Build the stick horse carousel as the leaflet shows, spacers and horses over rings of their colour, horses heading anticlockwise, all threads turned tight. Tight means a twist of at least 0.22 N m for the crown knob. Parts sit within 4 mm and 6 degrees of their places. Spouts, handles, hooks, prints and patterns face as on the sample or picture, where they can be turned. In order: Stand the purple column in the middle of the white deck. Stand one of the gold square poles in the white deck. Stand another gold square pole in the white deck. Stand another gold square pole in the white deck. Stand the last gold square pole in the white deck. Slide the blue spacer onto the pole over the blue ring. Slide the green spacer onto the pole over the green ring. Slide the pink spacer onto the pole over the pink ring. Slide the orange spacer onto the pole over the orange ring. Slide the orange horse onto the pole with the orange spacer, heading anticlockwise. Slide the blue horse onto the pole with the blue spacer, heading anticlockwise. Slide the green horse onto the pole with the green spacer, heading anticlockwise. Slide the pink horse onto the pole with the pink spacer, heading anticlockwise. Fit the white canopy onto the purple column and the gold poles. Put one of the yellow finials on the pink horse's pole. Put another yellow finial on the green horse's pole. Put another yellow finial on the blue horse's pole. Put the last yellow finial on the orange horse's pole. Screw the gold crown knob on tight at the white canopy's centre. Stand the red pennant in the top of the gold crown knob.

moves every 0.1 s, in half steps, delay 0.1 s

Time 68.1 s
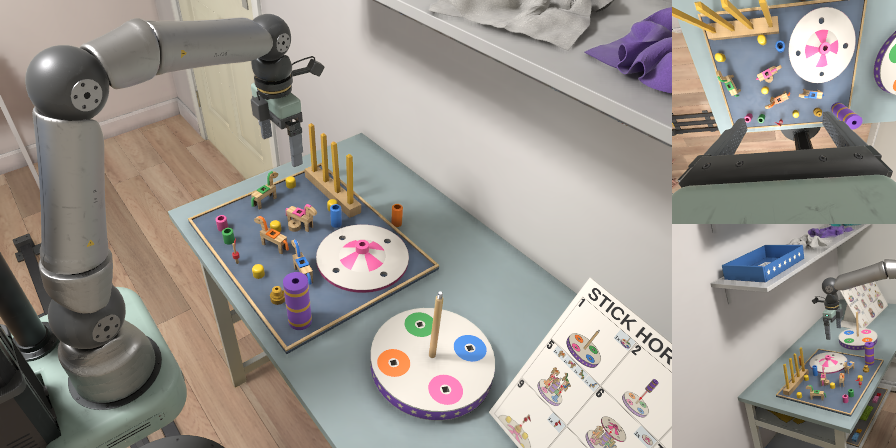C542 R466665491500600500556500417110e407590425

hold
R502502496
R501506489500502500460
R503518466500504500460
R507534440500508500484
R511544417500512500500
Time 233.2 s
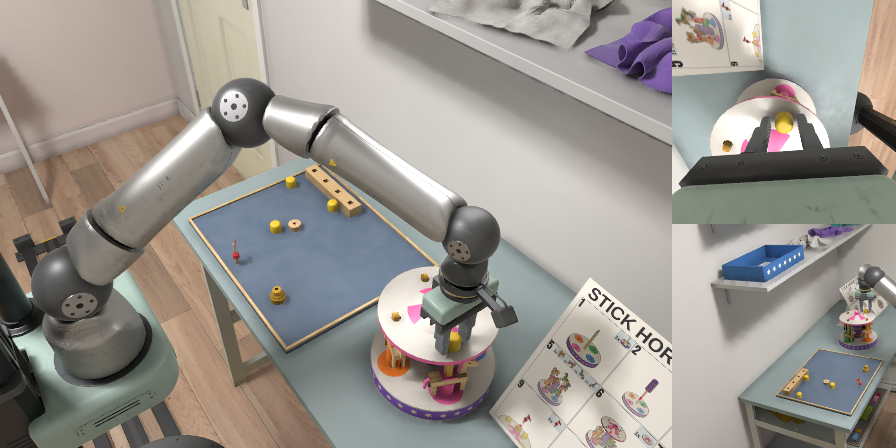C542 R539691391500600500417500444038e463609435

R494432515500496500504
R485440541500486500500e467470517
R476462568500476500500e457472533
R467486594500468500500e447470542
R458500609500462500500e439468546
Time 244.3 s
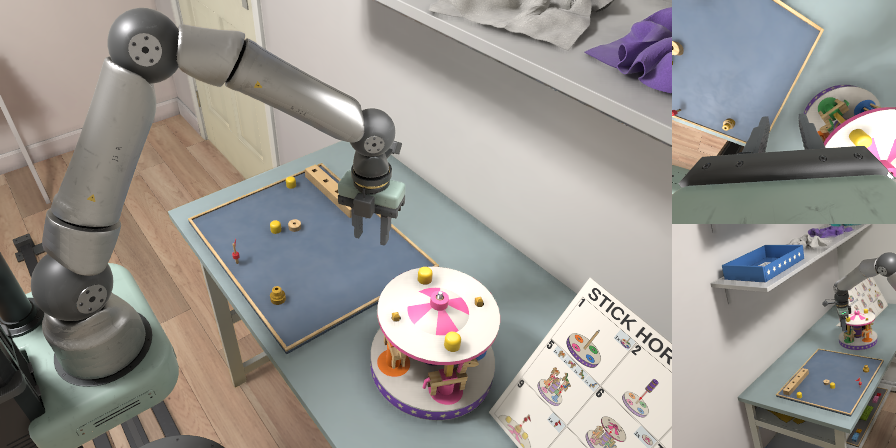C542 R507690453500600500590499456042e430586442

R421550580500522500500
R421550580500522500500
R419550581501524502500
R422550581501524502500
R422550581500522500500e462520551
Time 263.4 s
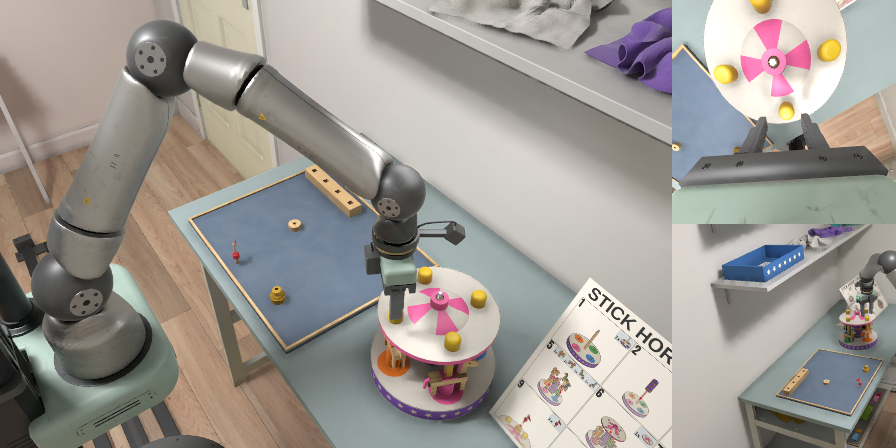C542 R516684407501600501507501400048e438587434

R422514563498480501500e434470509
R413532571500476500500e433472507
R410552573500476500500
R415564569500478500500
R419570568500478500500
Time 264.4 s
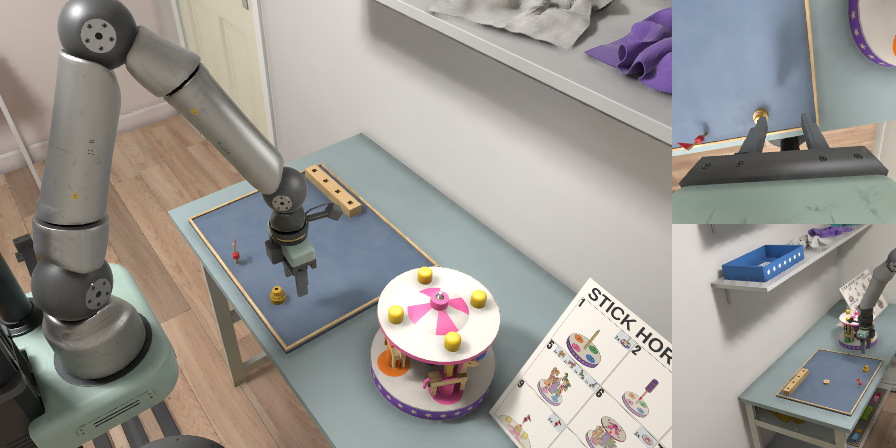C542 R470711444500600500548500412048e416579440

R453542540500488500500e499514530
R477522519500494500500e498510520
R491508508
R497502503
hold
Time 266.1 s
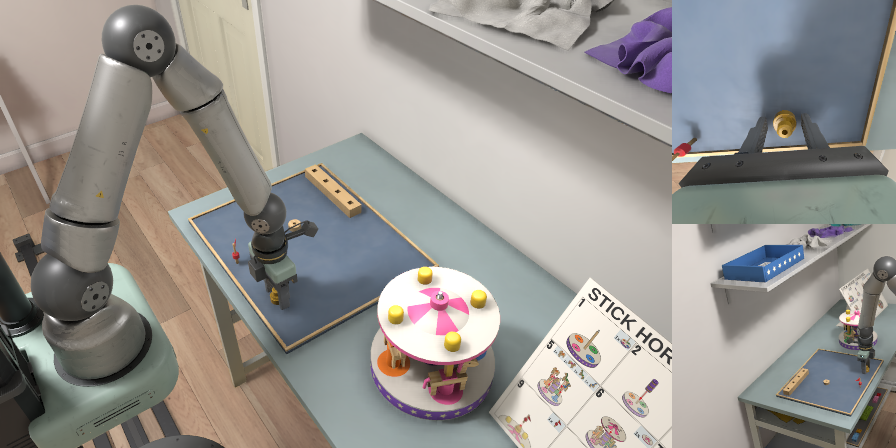C542 R461729451500600500556500417048e426587450

R500500500500500500460
R500500500500500500460
R500500500500500500467
hold
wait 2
R500496500
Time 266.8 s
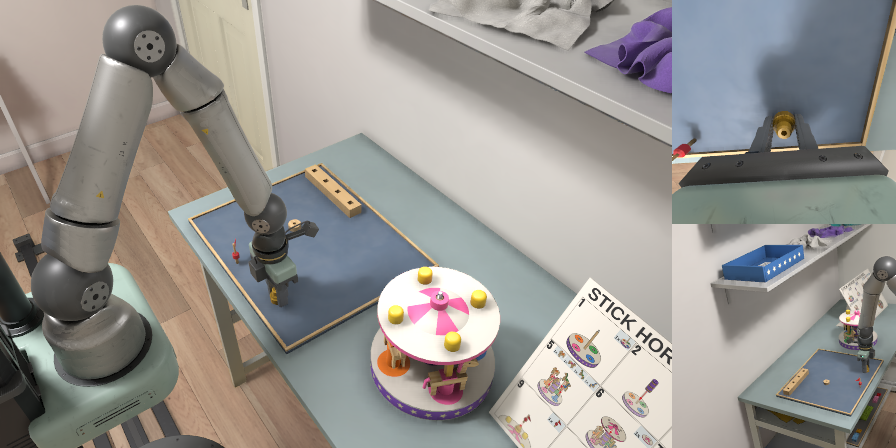C542 R461730451500600500556500417030e426587449

R502492499
R506480495500494500500
R518464490500482500500
R537450479500462500500
R558442467500444500500
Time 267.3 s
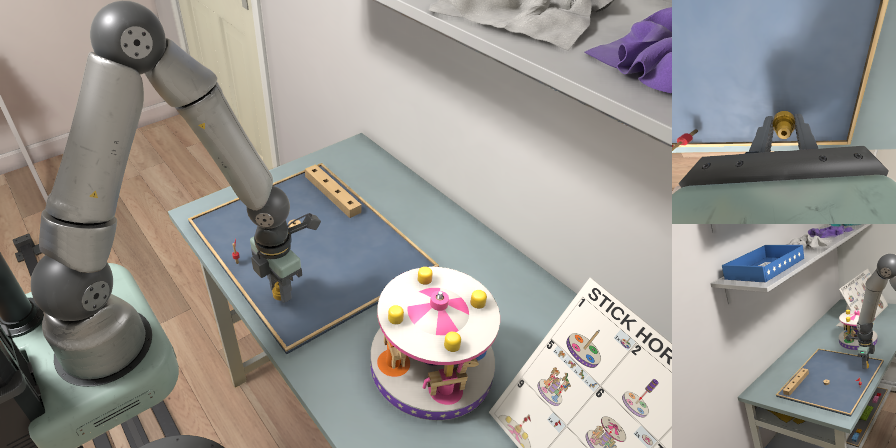C542 R464723449500600500564500423030e423585447

R576438457500430500500
R583436453500422500500e514486454
R588436452500420500500
R586436453499418498500
R585436452499418498500
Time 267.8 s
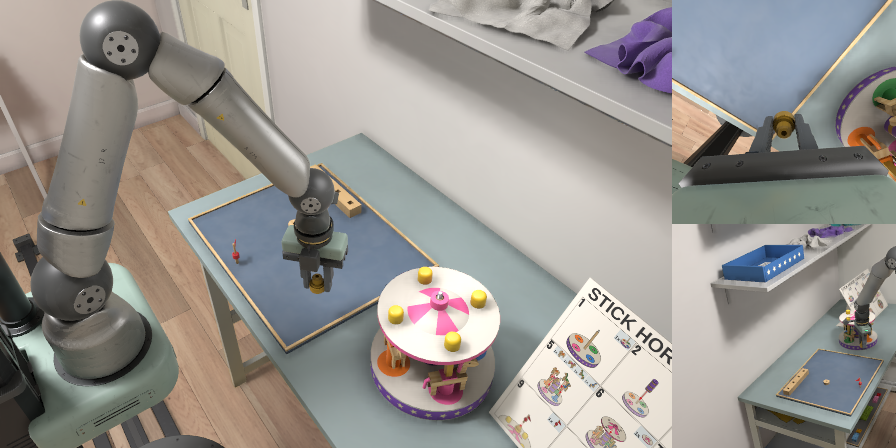C542 R486706437499600501598501482030e425580434

R585436452500420500500
R586438451500420500500
R585438452500418500500
R583436453500418500500
R586436453502418499500e536516475
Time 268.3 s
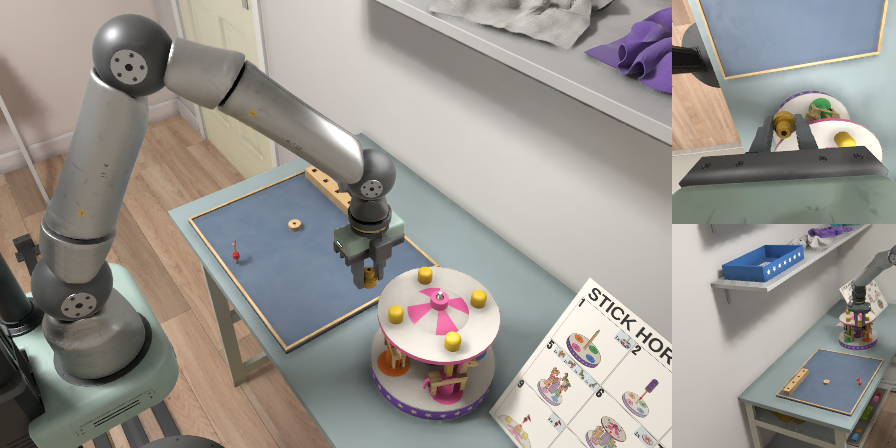C542 R509688424499600500583501556030e433580423

R588438452502418499500
R583442453499420498500
R570452459499432498500
R555462469500446500500
R540474479500462500500e528514458
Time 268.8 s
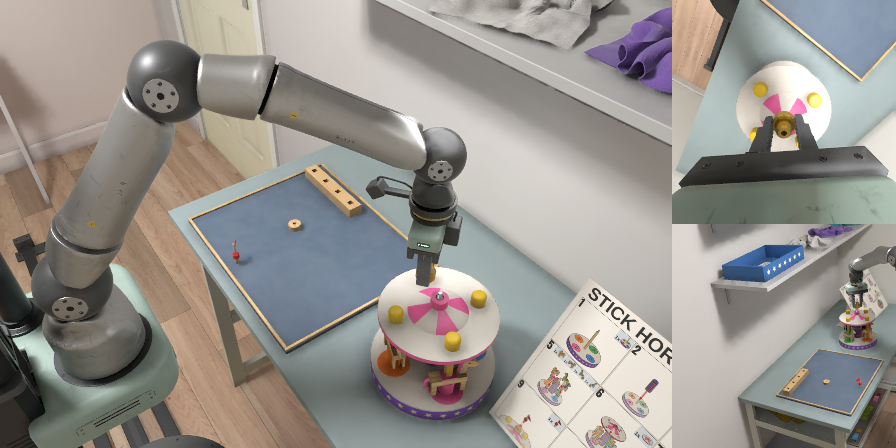C542 R530673412499600499526501596030e444586416

R524488488502478499500e517506455
R512494492502490499500e505502469
Re503502485
R501500502500498500500
hold
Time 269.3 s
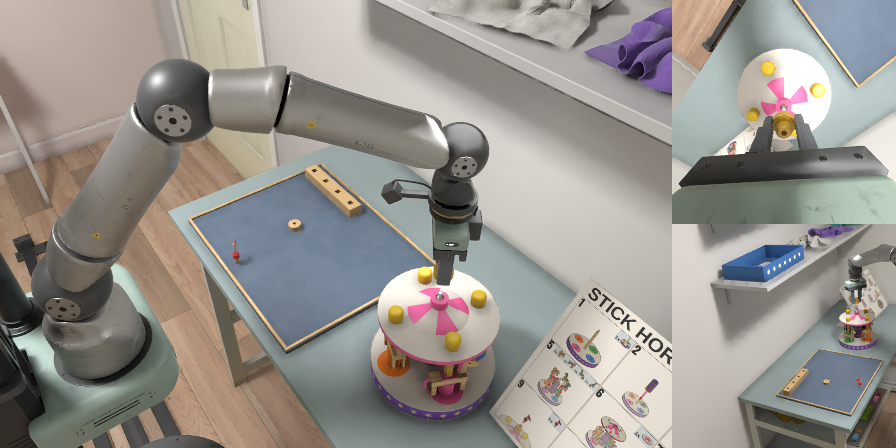C542 R535670409500600500511500599030e448588407

R500500500
hold
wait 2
R500506500
R500514500
R500522500
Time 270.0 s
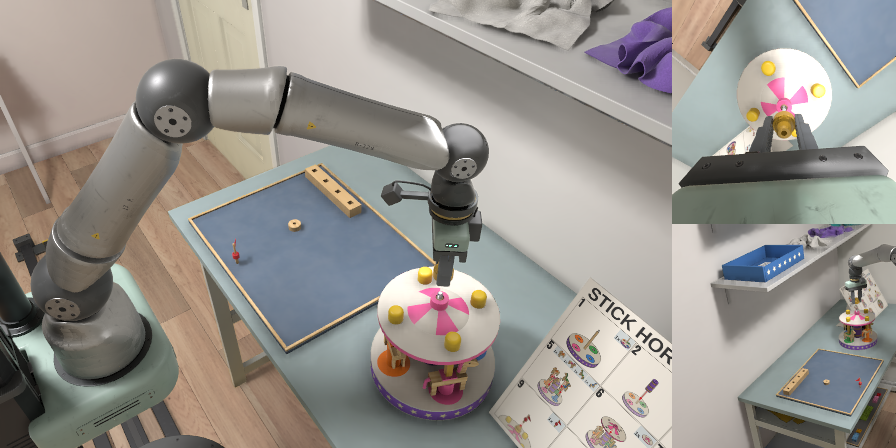C542 R535671409500600500510500599030e448588407

R500524500
R500524500e504504489
R500522500e503504485
R499522498
R500522500
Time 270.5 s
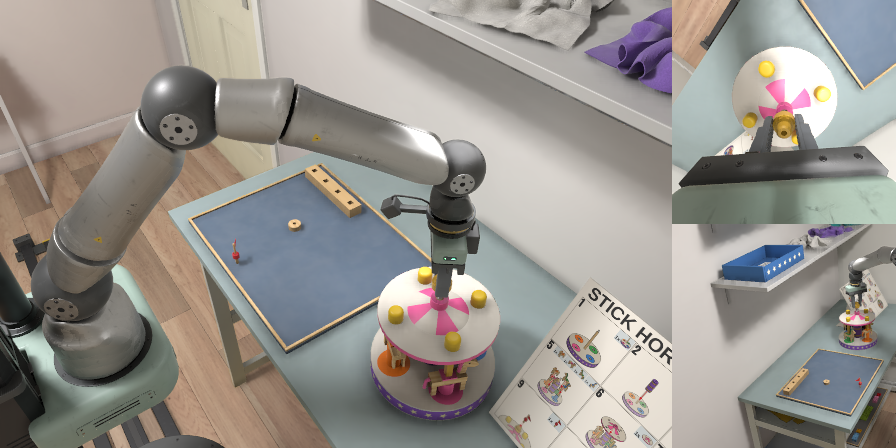C542 R535677409500600500510500599030e450589405

R500520500
R500518500e504502492
R500514500e504502486
R502512499e504502489
Re500502494
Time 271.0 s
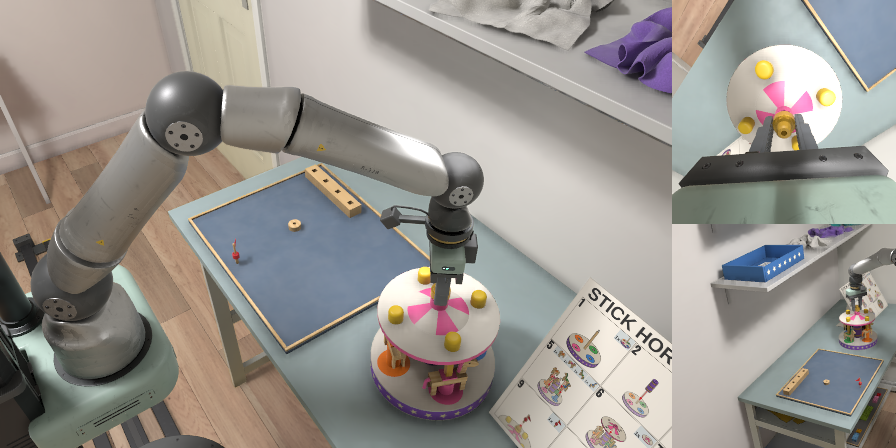C542 R535682409500600500510500599030e451590404

hold
hold
hold
R502504499499548498500
R502504499499596498500
R502504499500614500500
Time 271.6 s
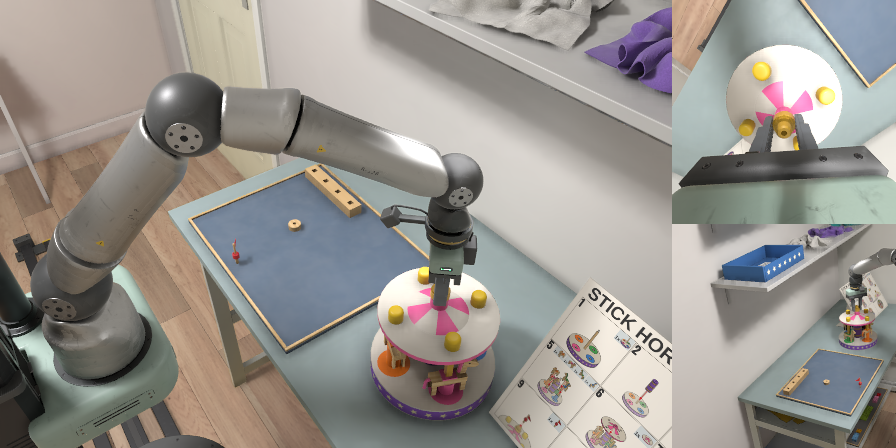C542 R535682410500600500524500597030e451590404

R502504499500610500500
R500500500500460500500
hold
hold
hold
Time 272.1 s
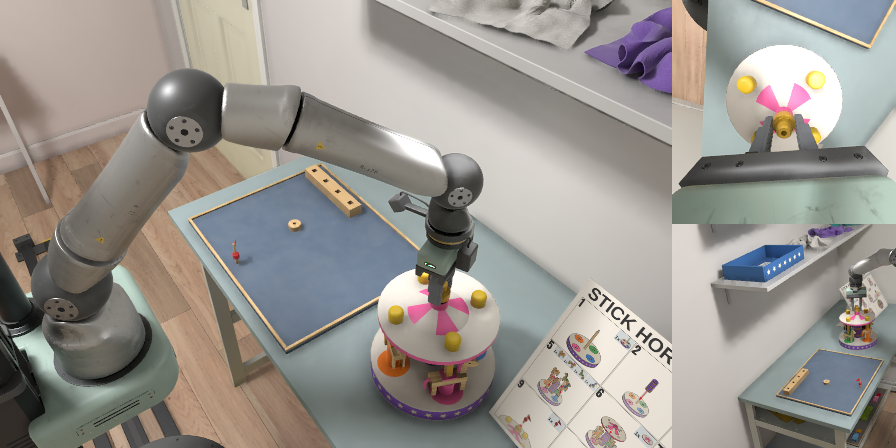C542 R535682410500600500550500587030e451590405

hold
R500504500500512500500
R500510500500524500500
R500514500500528500500
R500518500500526500500
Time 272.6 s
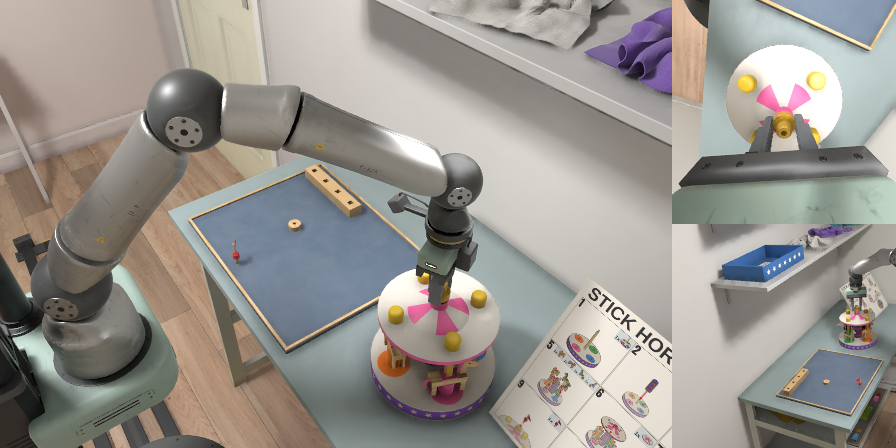C542 R535682410500600500555500584030e451590406

R500518500500516500500
hold
R500518500500502500500
hold
R500518500500504500500
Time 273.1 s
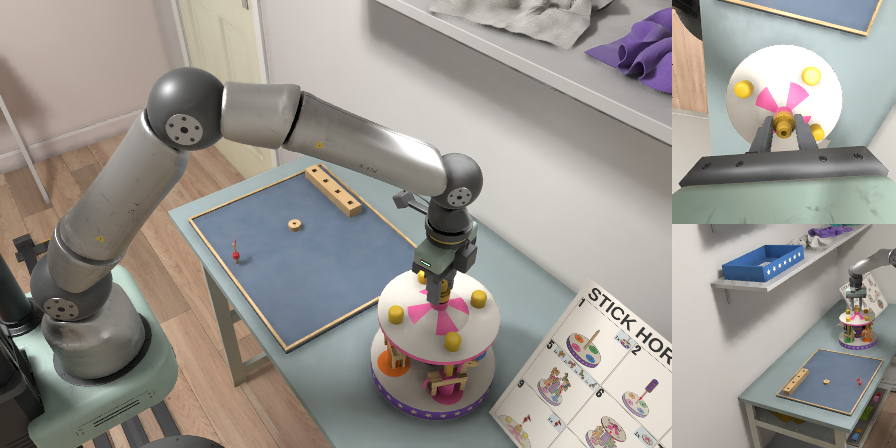C542 R535682410500600500565500576030e451590407

R500518500500520500500
R500518500500536500500
R500518500500544500500
R500518500500544500500
R500518500500528500500
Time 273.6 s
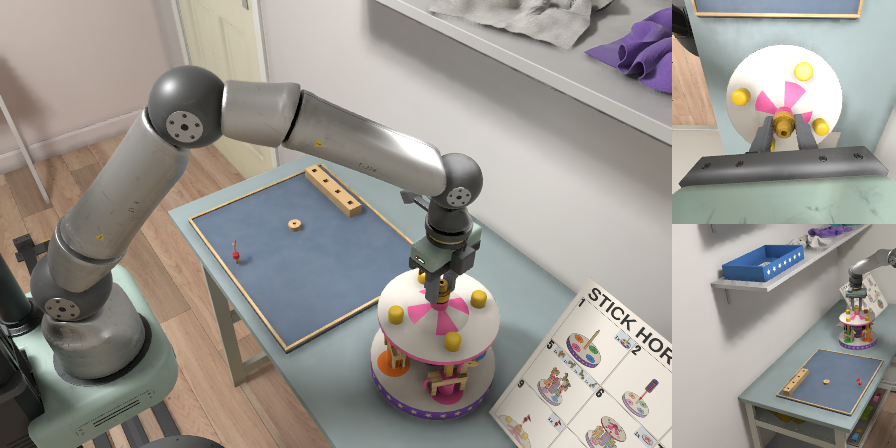C542 R535682410500600500580500560030e451590408

hold
hold
R500514500
R500510500
R500504500
R500502500
R500500500
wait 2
R500500500500548500500
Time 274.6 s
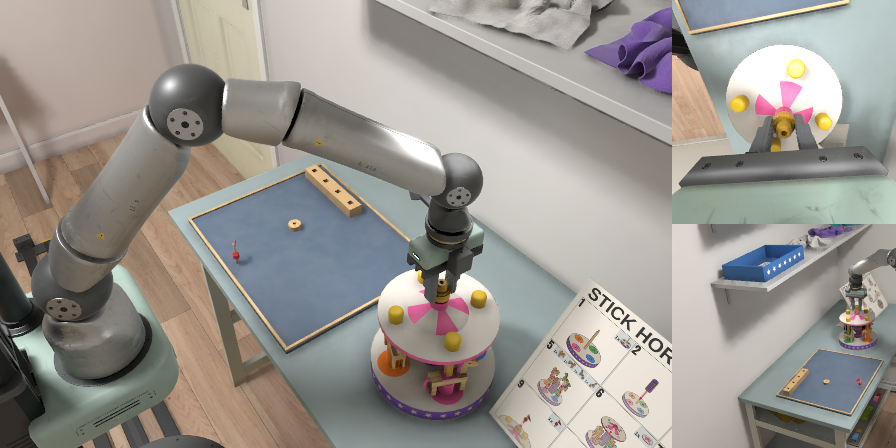C542 R535682410500600500587500550030e451590409

R500500500500596500500
R500500500500612500500
R500500500500612500500e499504533
R500500500500612500500
R499500498500612500500
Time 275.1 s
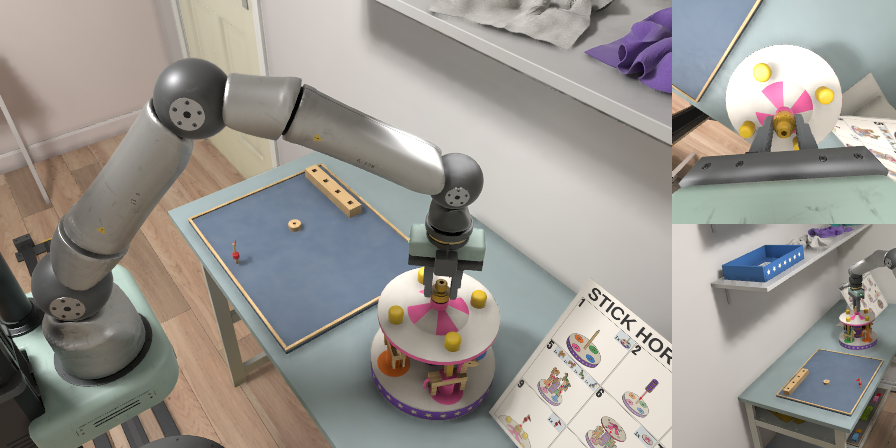C542 R535682410500600500596500474030e451591415

R499500498502612499500
R499500498502612499500
R499500498500612500500
R499500498500612500500
R497500500500612500500e500510537
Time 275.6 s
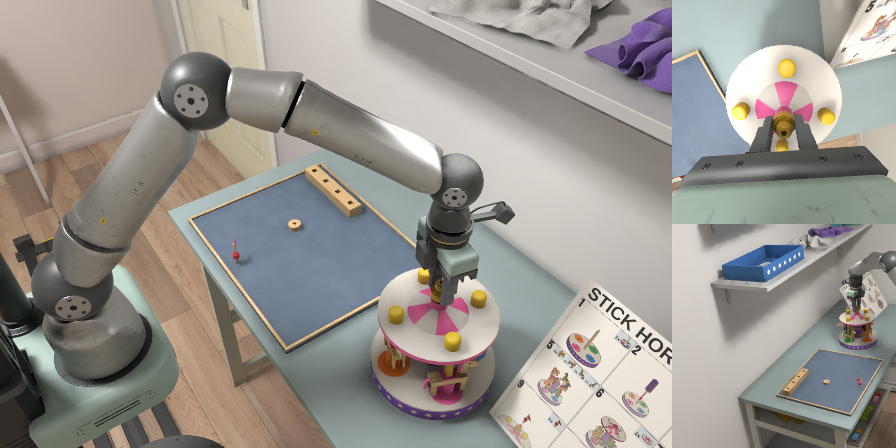C542 R536682410500600500534500406030e451593422

R498500501500612500500
R498500501500612500500
R498500501500612500500
R498500501500612500500
R498502501500612500500
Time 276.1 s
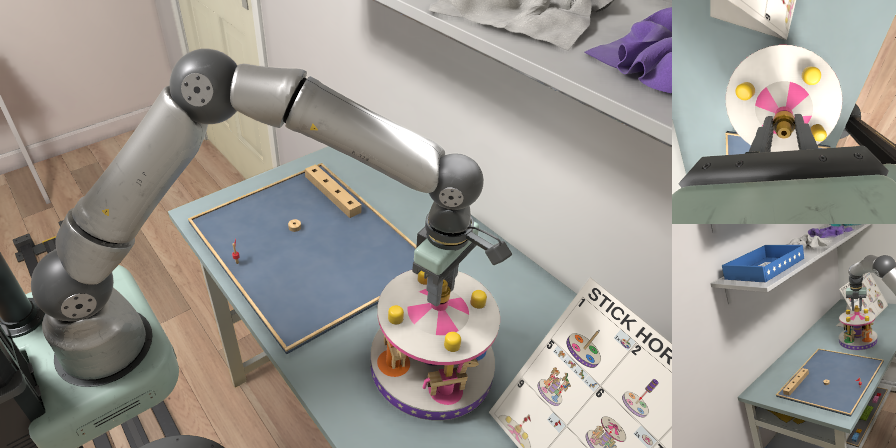C542 R536682409500600500426500432030e452596431

R498502501500612500500
R498502501500612500500e505520537
R498502501500612500500
R498502501500612500500
R500502503500612500500
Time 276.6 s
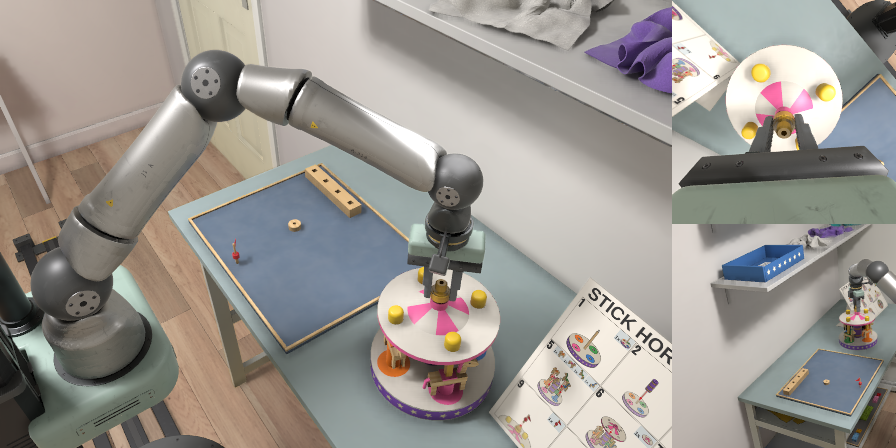C542 R535682409500600500402500522030e453601439

R501502502500614500500
R501502502500614500500e506530532
R501502502500604500500
R501502502500564500500
R501502502500522500500
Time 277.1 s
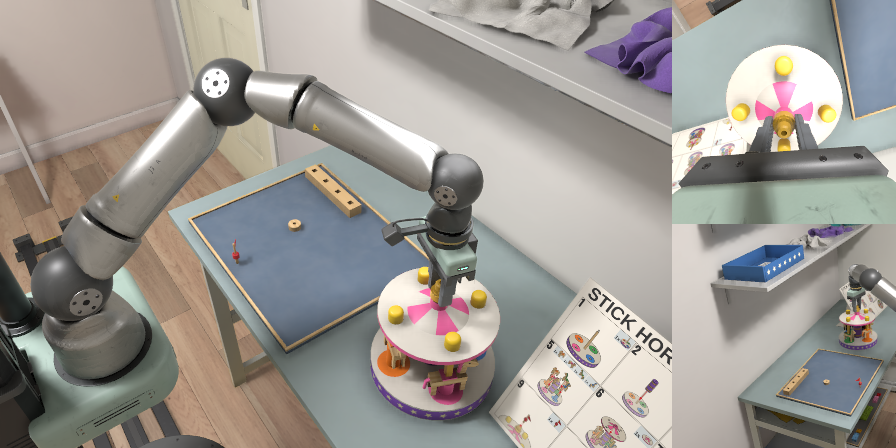C542 R535682409500600500480500598030e455607447

hold
hold
R500500500500500500500
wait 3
R500500500500500500511
hold
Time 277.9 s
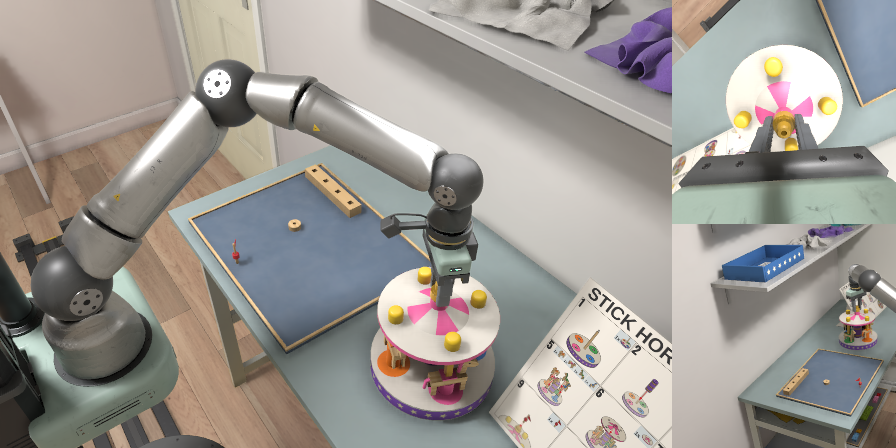C542 R535682409500600500491500600030e455608448

hold
hold
R500500500500480500500
R500500500500436500500
R500500500500402500500
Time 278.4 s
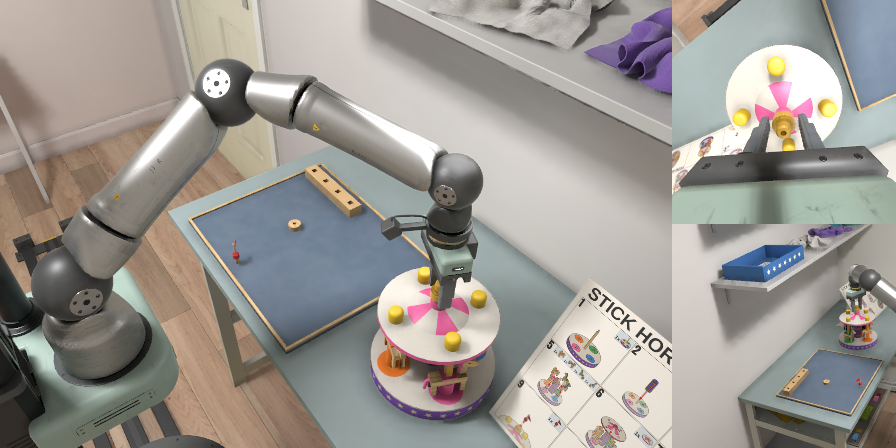C542 R535682410500600500485500599041e455608447

R502500499500388500500
R500500500500386500500e494478474
R500500500500386500500
R500500500500386500500
R502500499500386500500
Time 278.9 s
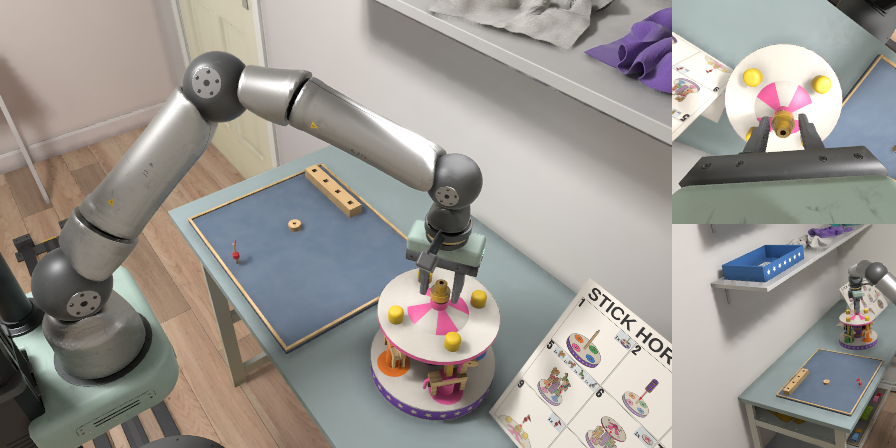C542 R535683410500600499404500529041e453601440

R500498500500386500500
R500498500500386500500
R500500500500386500500
R500500500500386500500e499488474
R500500500500386500500
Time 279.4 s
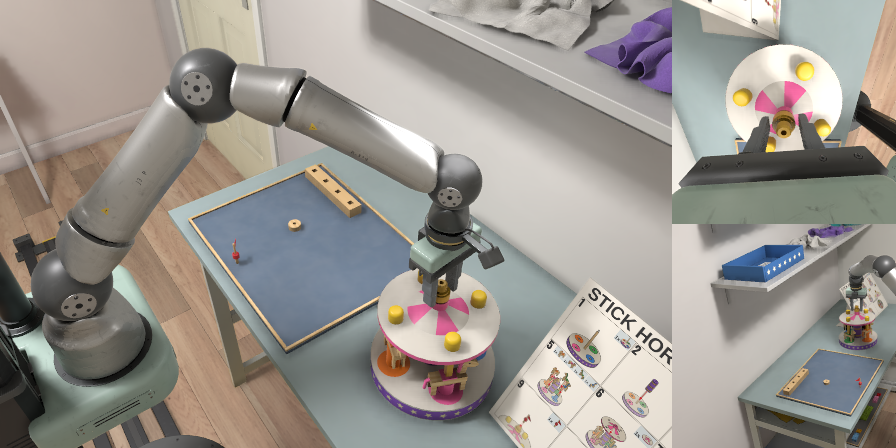C542 R535683409501600500430500429041e452595430

R500500500500386500500
R500500500498388501500
R501498502500386500500
R501500502500386500500
R500500500500386500500
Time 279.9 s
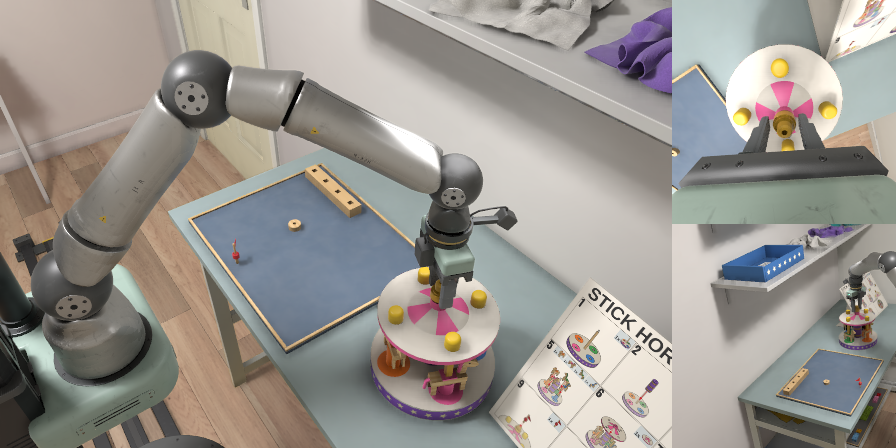C542 R535682410500600500520500402041e451592422

R498500501500386500500
R500500500500386500500
R500500500500386500500
R500500500500386500500
R499498498500386500500e499498480
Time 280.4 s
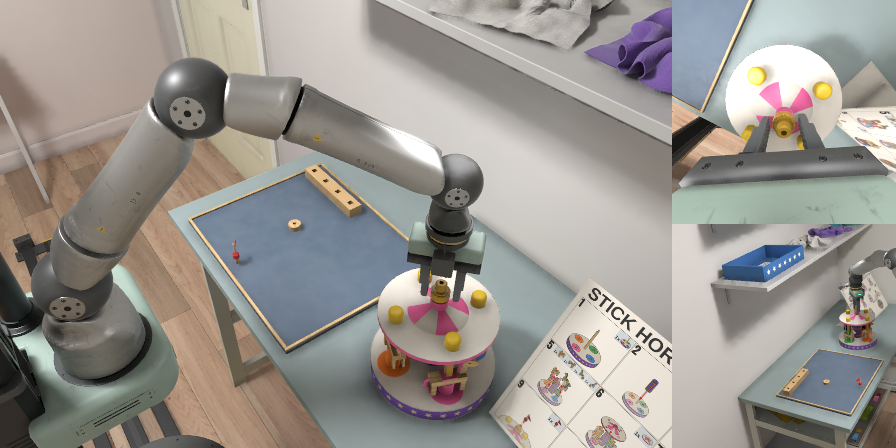C542 R535682410500600500598500482041e451591414

R500498500500386500500
R498500501500386500500
R499500498500386500500
R500500500500386500500
R500500500500386500500
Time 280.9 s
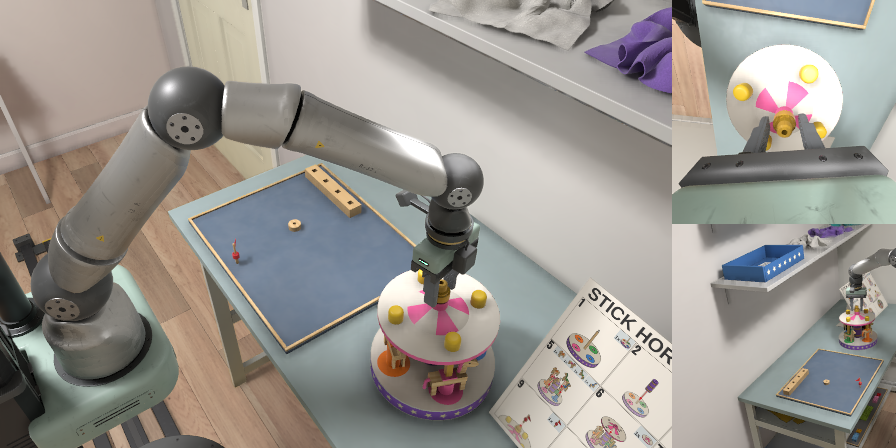C542 R535682410500600500562500579041e451590407

R500500500500404500460
R500500500500448500500
hold
hold
hold
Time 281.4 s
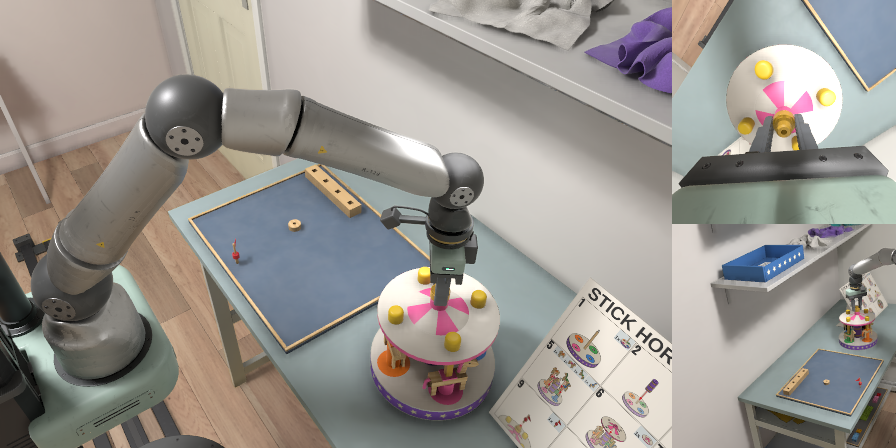C542 R535682409500600500511500599030e451591402

hold
R500500500500548500500
R500502500500596500500
R500502500500612500500
R500502500500614500500
R500502500500614500500
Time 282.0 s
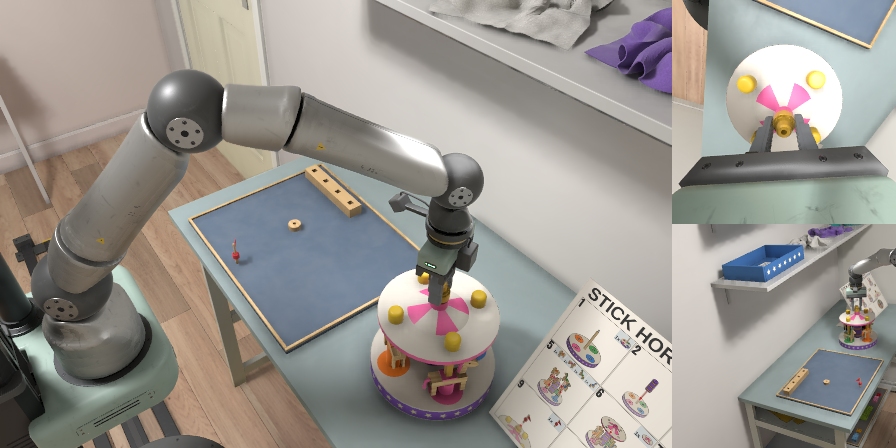C542 R535682410500600500554500584030e451590406

R500502500500614500500e499500533
R500502500500614500500
R500502500500614500500
R500502500500614500500
R500502500500614500500
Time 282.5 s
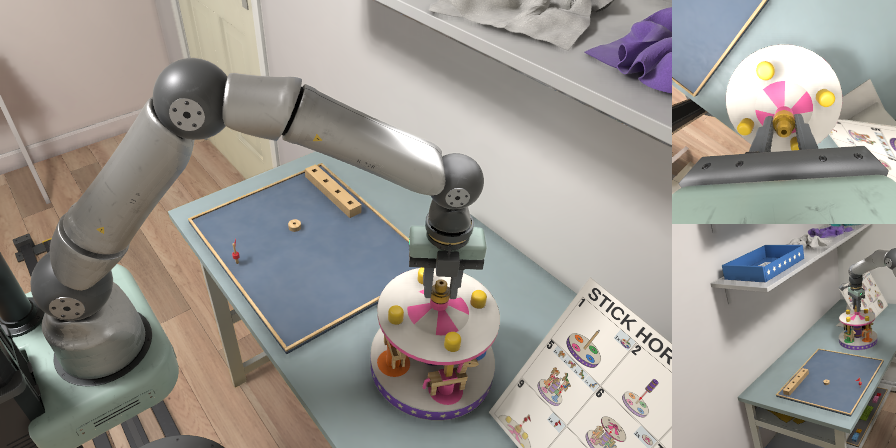C542 R535682410500600500598500480030e451591414

R500502500500614500500
R500502500500614500500
R500502500500614500500e500508534
R500502500500614500500
R500502500500614500500
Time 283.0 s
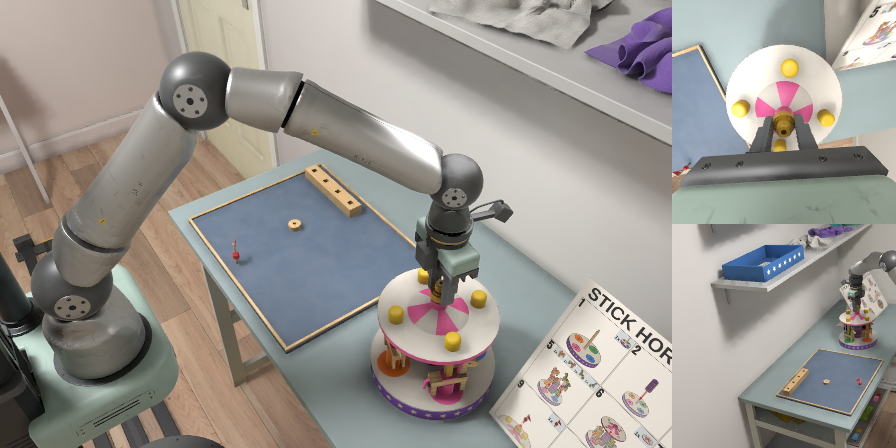C542 R535682409500600500529500404030e451592422

R500502500500614500500
R500502500500614500500
R500502500500614500500
R500502500500614500500e503518537
R500502500500614500500
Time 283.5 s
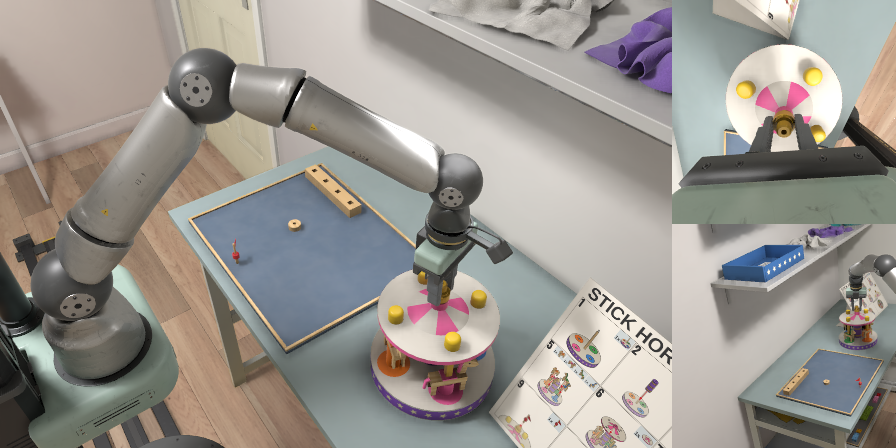C542 R535682409500600500436500423030e452595430

R500502500500614500500
R500502500500614500500
R500502500500614500500
R500502500500614500500
R500502500500614500500e507526536
